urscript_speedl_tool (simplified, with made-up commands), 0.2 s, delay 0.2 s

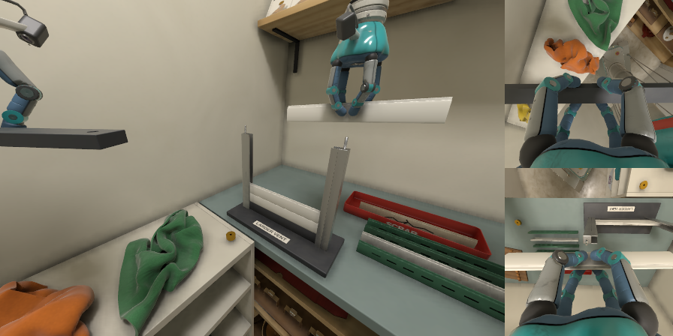R 184 10 338, 2 100 -3, -5 3 100, 11, tips 0 -12 122, 12 0 123, 0 13 123, -13 0 123. L -274 26 163, 1 100 1, 79 -1 61, 37, tips 0 25 122, 25 0 122, 0 -25 122, -24 0 122. Base. Head -12 21. Camera 364, 0 36 93, 100 0 0

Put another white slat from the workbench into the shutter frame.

right: speedl(in_tool([0.163, 0.151, 0.003, 0.00, 0.00, 0.00]), a=5)
right: rq_move(254)
right: set_thumb([0.000, 0.000, 0.000])
right: set_index([0.000, 0.000, 0.000])
right: set_middle([0.000, 0.000, 0.000])
right: set_ring([0.000, 0.000, 0.000])
left: speedl(in_tool([0.000, 0.000, 0.000, 0.00, 0.00, 0.00]), a=5)
left: rq_move(211)
left: set_thumb([0.000, 0.000, 0.000])
left: set_index([0.000, 0.000, 0.000])
left: set_middle([0.000, 0.000, 0.000])
left: set_ring([0.000, 0.000, 0.000])
set_base([0.000, 0.000, 0.00])
set_head([0.00, 0.00])
